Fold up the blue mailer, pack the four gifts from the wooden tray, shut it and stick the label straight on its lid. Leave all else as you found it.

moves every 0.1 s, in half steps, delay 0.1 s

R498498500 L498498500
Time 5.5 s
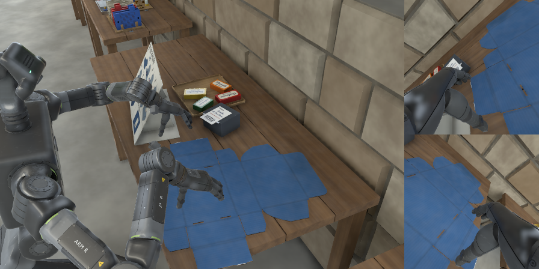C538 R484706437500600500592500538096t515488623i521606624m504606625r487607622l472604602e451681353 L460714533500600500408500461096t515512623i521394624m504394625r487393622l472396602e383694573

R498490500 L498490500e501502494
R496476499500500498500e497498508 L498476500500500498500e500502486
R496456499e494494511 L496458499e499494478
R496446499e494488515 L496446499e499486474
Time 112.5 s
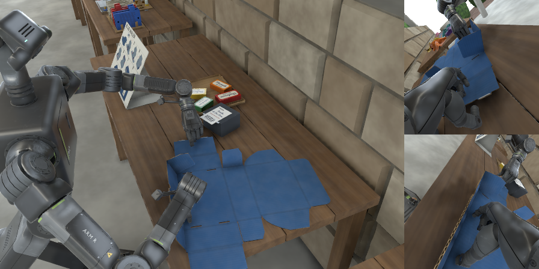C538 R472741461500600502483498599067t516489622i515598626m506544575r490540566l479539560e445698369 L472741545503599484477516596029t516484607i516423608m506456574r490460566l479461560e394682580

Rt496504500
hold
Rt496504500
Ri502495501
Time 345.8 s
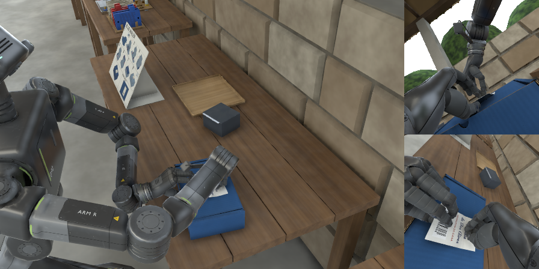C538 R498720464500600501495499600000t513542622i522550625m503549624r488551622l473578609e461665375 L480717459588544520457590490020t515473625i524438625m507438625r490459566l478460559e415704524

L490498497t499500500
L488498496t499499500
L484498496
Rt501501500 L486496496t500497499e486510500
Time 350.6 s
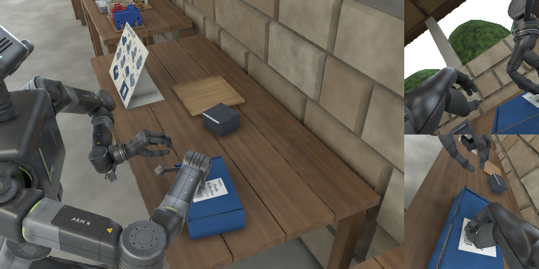C538 R480719460500600500495500600000t514541623i522550626m504549625r488551622l473578609e460664363 L458701490588544520458590490014t515468624i524438625m507438625r490459566l479461560e387696555

L498498498
hold
Rt501500500i500501500m500502500r500502500 Lt500506500i500494500m500494500
Rt500491501i500509502m500509501r499509501l500498500 Lt500512500i500489500m500488500
Rt500482501i501518501m500519501r500517501l500497500 Lt500516500i500484500m500484500
Rt500480501i500520500m500515500r500519500 Lt500518500i500483500m500483500
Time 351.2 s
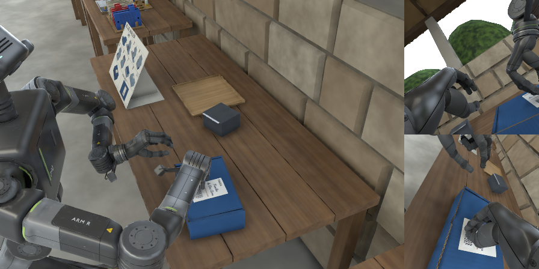C538 R480719460500600500495500600000t514540623i522553626m504553625r487554622l473578609e460664363 L458701490588544520457590490025t515473624i524433625m507433625r490459566l479461560e387696555

Ri499514499m500513500r500514500 Lt500517500i500483500m500483500
Rt501494500i498507498m500507499r500506499
Rt501499500i499502499
hold
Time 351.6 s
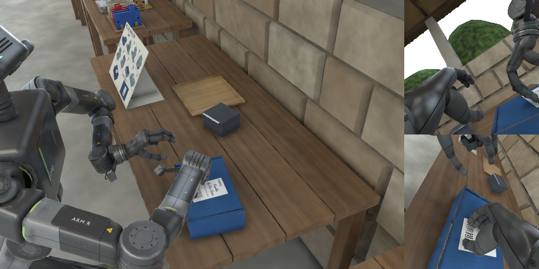C538 R480719460500600500495500600035t514521624i522572626m504571626r487573622l473575609e460664363 L458701490588544520457590490066t515494625i524412625m507412625r490459566l479461560e387696555

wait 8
R500500498
R504500501
R506506501
R502512500
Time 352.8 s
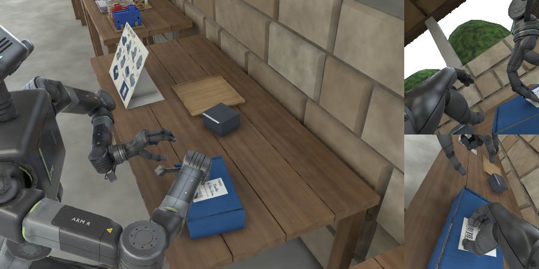C538 R481720460500600500495500600036t515521624i521573625m504572625r487573622l473575609e460664363 L458701490588544520458590490070t515496624i524411625m507410625r490459566l479461560e387696555

R500512498
hold
R504504499m500501501
R514494502i499500500
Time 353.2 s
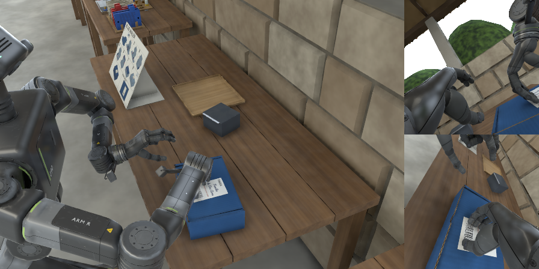C538 R481720460500600500495500600036t515521624i521572625m504572625r487573622l473575609e459665364 L458701490588544520458590490070t515496624i524411625m507410625r490459566l479461560e387696555

R533490506
R549494510
R545502510
R524510505
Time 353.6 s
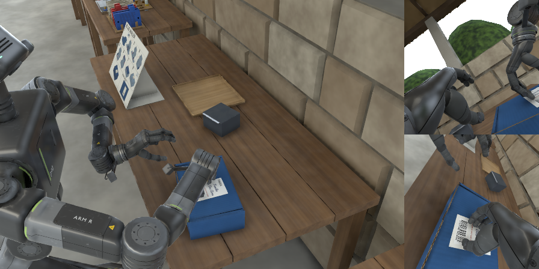C538 R487720462500600500495500600036t515521624i520572625m504573626r487573622l473575609e460665367 L458701490588544520457590490070t515496624i524411625m507410625r490459566l479461560e387696555

R504512501
Ri501500500
R504506497
R514496500
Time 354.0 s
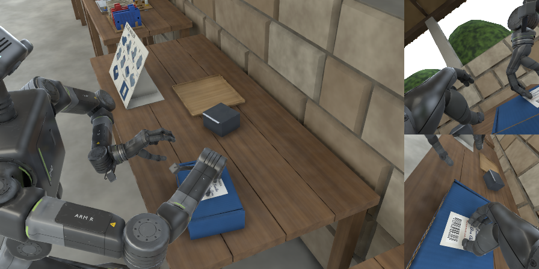C538 R490720463500600501495499600036t515521624i521572625m504571625r487573622l473575609e460665369 L458701490588543520458590490070t515496624i524411625m507410625r490459566l479461560e387696555

R532492504
R547494510
R545502510e505496537
R524510505
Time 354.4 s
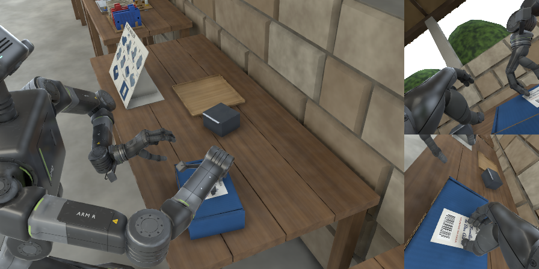C538 R496720464500600500495500600036t515521624i521572625m504573626r487573622l473575609e461665374 L458701490588544520457590490070t515496624i524411625m507410625r490459566l479461560e387696555

R506512499
R499512496
R499500496
R497478496498500500500i499500500
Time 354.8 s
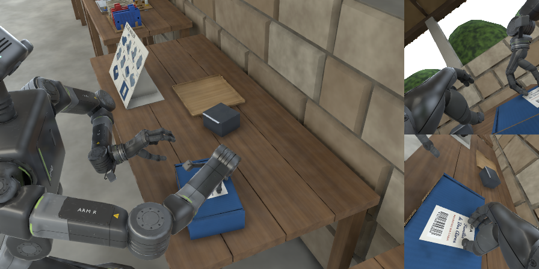C538 R499720465500600501495499600035t516521624i521572625m504571625r487573622l473575609e462665376 L458701490588544520458590490070t515496624i524411625m507410625r490459566l479461560e387696555

R494452481502502500500
R489434458506508499500
R485438427510514497500
R482452403514520498500e472484377
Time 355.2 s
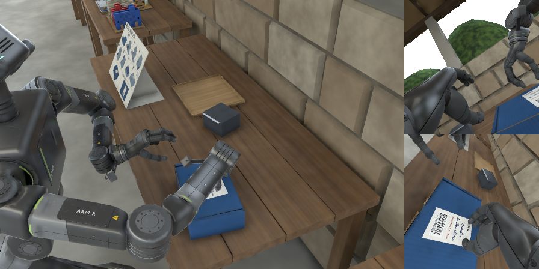C538 R499713461500600502497498600036t515521624i521572625m504573626r487573622l473575609e462662370 L458701490588544520457590490070t515496624i524411625m507410625r490459566l479461560e387696555

R484468389518524498500e457492367
R484472387518524498500e444498374
R484474389518522498500e435500383
R486472391518522498500e427498392
